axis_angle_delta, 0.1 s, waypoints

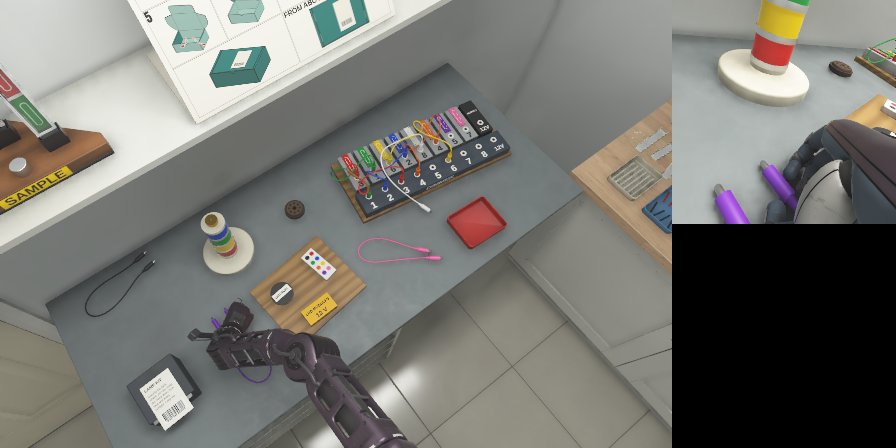R 528 -489 -1, 36 -9 -93, -23 -97 0, 12, tips 14 22 91, 14 56 92, 6 37 62, -8 34 55, -18 33 50. Base. Camera 181 -220 1261, 8 -41 -91, -99 -16 -2

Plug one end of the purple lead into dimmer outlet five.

position: 0.1 0.0 0.1; rotation: -0.42 -0.49 0.76 0.9; gripper: 0.7; thumb: 0.0 0.5 0.0; index: 0.0 -0.5 0.0; middle: 0.0 0.0 0.0; ring: 0.0 0.0 0.0; little: 0.0 0.0 -0.1
base: 0.0 0.0 0.0
